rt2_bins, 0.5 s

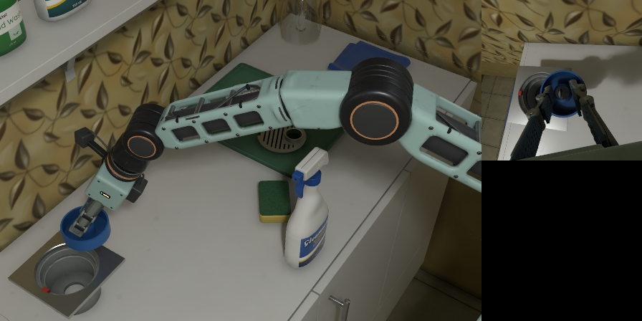R 742 377 153, 46 25 -85, 45 -89 -2, 33. Base. Camera -2 780 1078, 48 -53 -70, -75 -66 -1

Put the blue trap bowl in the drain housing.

0 119 175 119 127 128 144 253 128 128 128
